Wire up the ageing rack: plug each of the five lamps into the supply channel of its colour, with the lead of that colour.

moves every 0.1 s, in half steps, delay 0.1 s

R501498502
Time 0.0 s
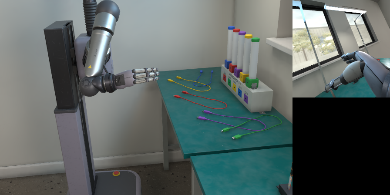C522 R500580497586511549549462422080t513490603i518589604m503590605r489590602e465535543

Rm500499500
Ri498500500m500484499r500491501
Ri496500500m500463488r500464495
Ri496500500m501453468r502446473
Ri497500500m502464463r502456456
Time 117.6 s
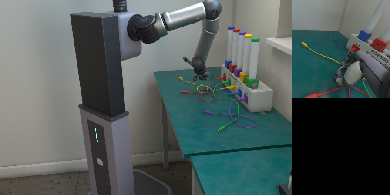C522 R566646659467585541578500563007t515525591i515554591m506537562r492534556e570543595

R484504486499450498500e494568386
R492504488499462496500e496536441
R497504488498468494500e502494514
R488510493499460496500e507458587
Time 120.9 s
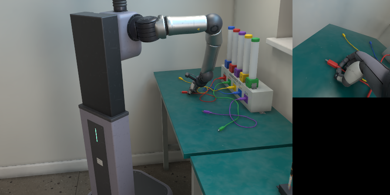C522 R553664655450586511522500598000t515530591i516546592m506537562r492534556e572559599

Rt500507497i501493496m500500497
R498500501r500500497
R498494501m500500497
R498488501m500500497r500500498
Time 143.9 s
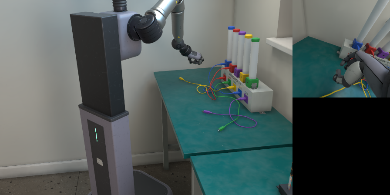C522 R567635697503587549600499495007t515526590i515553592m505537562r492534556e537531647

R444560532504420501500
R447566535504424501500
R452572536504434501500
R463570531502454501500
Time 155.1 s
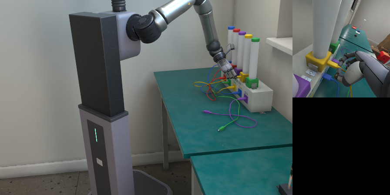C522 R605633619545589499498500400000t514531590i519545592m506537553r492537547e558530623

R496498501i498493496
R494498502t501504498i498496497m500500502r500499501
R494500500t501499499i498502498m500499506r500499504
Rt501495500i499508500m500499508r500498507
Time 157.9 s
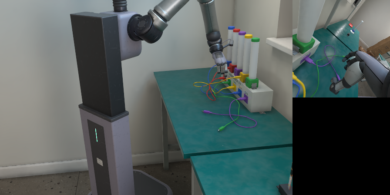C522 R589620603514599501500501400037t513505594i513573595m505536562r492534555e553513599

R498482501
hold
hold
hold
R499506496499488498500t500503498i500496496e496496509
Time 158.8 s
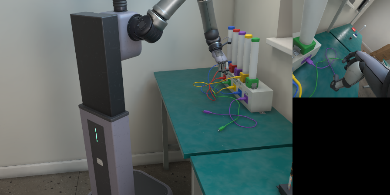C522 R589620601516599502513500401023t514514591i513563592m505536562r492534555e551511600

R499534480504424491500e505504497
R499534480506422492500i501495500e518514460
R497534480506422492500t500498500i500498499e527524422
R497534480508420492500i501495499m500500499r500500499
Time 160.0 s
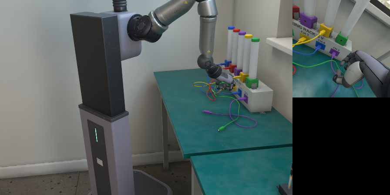C522 R587637591501593536600500498006t514526590i515552591m505536562r492534555e557525571

R478526481511420503500
R476526482512420505500
R476526482510420506500
R477526483510420508500
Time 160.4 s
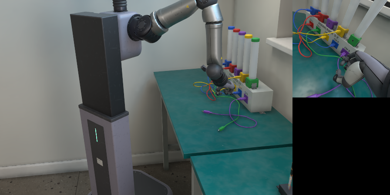C522 R584641588485591539592500538006t514526590i515553591m505536563r492534556e560530569

R475528484508420508500
R473536484508422508500
R470544487506428509500
R471550493504448507500
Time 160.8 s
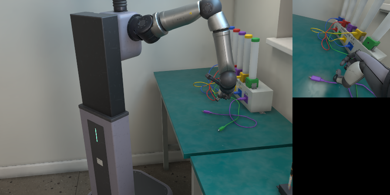C522 R579647584462587530561500579006t514526590i515553591m505536563r492534556e565543568

R475548500501470504500e503550481
R483532505
R491516505
hold
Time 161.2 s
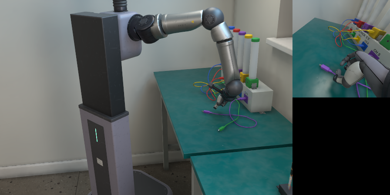C522 R576654584454586523546500589006t514526590i515553591m505536563r492534556e565549566

R499500502500500500500
hold
hold
R491508505
R484520509
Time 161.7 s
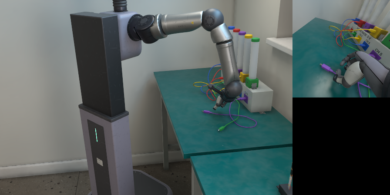C522 R575655584454586523545500589006t514526590i515553591m505536563r492534556e565550565

R478532510
R478538510
R484536509
R489532507
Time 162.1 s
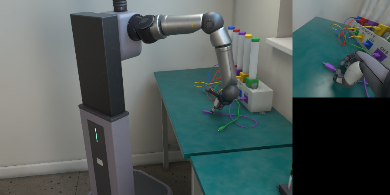C522 R572661585454586523545500589006t514526590i515553591m505536563r492534556e564555563

R495520503
R496508501500502500500
hold
R499500502t500503500i500496500
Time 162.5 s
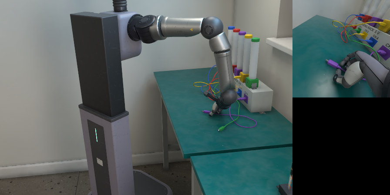C522 R571664586454586524546500589006t515526590i515553591m505536563r492534556e564557562

R499500502t500504500i500495500
hold
Ri501495500
Rt500502501i501495501
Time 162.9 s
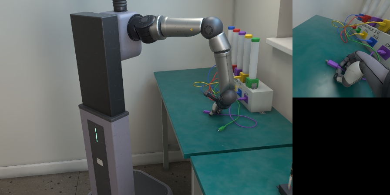C522 R571664586454586524546500589001t515529590i515549591m505536563r492534556e564557561

hold
Rt500499500i499500500
Rt500503499i500497498m500500499r500500499
Rt500505497i501494496m500500497r500500497
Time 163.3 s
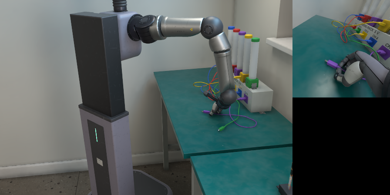C522 R571664586454586524546500589000t515530591i516546592m505536563r492534556e564557562

Rt500507497i501493496
Rm500500497
R498494501t500505498i501495497m500500497r500500498
R500488500t500506498i501494497r500500498
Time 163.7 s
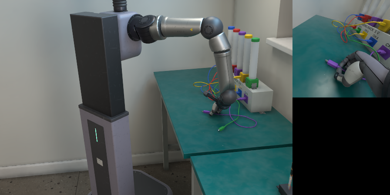C522 R571664586454586524546500589000t515531590i516545591m505536559r492534553e564557562

R501478502t500505498i501495498m500500497r500500498
R502472499t500503499i500497499r500500498
R504468499m500500497r500501498
R504470499m500501499
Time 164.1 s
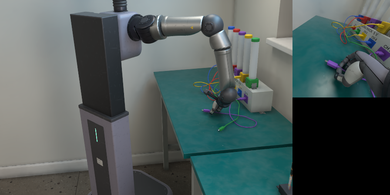C522 R571661586454586524546500589000t515530590i516545592m506537556r492534550e565553564

R502480499
hold
hold
hold
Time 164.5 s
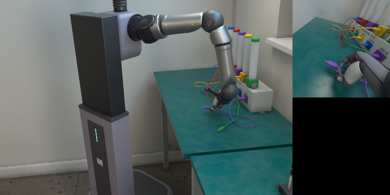C522 R572658585454586524546500589000t515530590i516545592m506537555r492535549e565551565

hold
hold
hold
R500500500
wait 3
R499480502e499484502
R499460502e499464513
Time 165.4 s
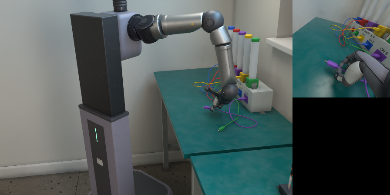C522 R572658585454586524546500589000t515530590i516545592m506537555r492535549e565551565

R501428504500502500500e499440527
R502406506500506500500e494418541
R510396516499522498500e484404542
R517398526499542498500i501496498
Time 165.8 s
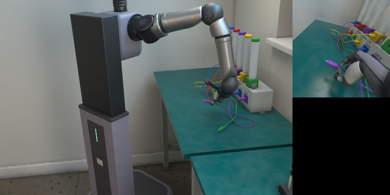C522 R572648586455586524547500588000t515530590i516545592m506537555r492535549e565542569

R524414537498560499500t501504498
R530432544498570499500t501505498i501495497m500500499r500501499
R532446549498574499500i501494497
R535456553498574499500t501506497m500500498r500501498e470444529
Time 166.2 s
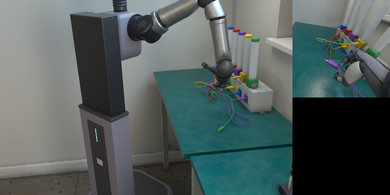C522 R577633592465587535571500570000t515530590i516545592m506537555r492535549e560527575

R534464555498574499500t500507497i501493497e476452533
R535472559498574499500t500506497i501494497e478460535
R533480561498576499500t500507497i501494496e484468542
R531486562496576501500i502493496
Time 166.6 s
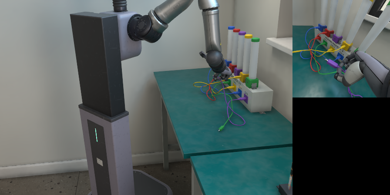C522 R583626601484587546594500533000t514530591i516544592m506537553r492536547e555517580

R527490561496576501500t501507497m500500499
R525494562496576501500i501493496
R521498561498576501500
R516500558498578501500e484502631
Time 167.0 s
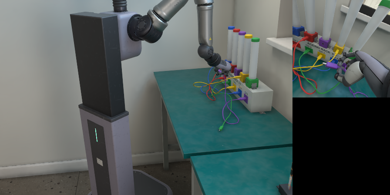C522 R590624613507588546599501484000t514531591i519543592m506537553r492536547e553513599

R511502557498578499500e471506636
R506502554498578499500e452510645
R500504554498576501500
R498506552500576500500
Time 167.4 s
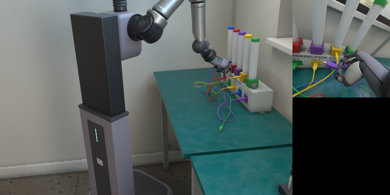C522 R593625623526589537582500442000t513531590i518544592m506537552r492536547e546515623

R495510549501572498500e417536630
R494512547501568498500e450532582
R494514545502568499500e494528533
R493518541502572501500e529526500
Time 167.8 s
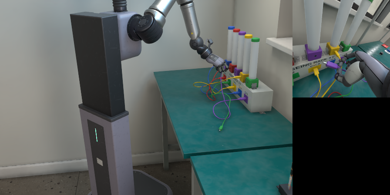C522 R593626631540589524552499414000t513531590i518544592m506537552r492536547e537520639

R498524538501572502500
R507530535501570502500
R520528528499554502500t502505497i499495497
R532524518501532502500t502505498i499496498m500500501
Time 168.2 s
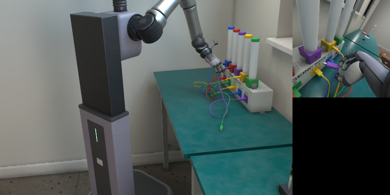C522 R594630636546589508518500402000t513531590i518544592m506537552r492536547e543525638

R529516509501514502500t502504498i499497498m500500502r500500501
Ri499497498r500499502
R506500500m500500502
hold
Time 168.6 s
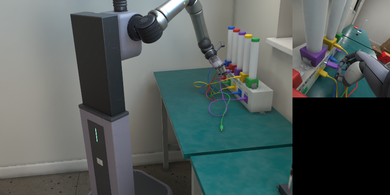C522 R599634639545589502503500400000t513530591i516544592m506537554r492535548e549532637

R500498500499500498500
R498498501
hold
R498498501499502498500
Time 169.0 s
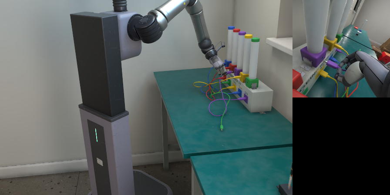C522 R599634639545589502503500400000t514530591i516545592m506537555r492535549e549532637

R498500501501508496500
R499504498500514494500
R501506498500518492500
R501508498500520492500
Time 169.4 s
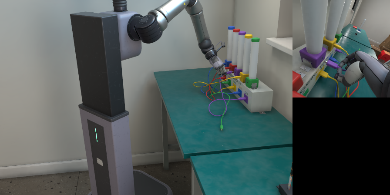C522 R599634639547588500500500400000t514530591i516545592m506537555r492535549e549533638

hold
hold
hold
hold
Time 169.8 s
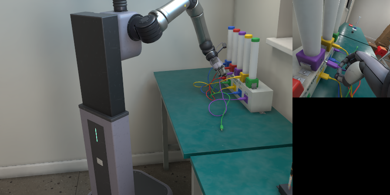C522 R600635638550586496491500400000t514530591i516545592m506537555r492535549e550535639

hold
hold
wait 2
R500496500499500502500
R501494502499498502500
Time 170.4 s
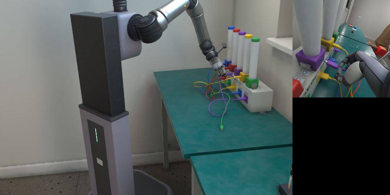C522 R600635638550586496491500400000t514530591i516545592m506537555r492535549e550535639

R502494501
R504496501
R508496500
R509496502
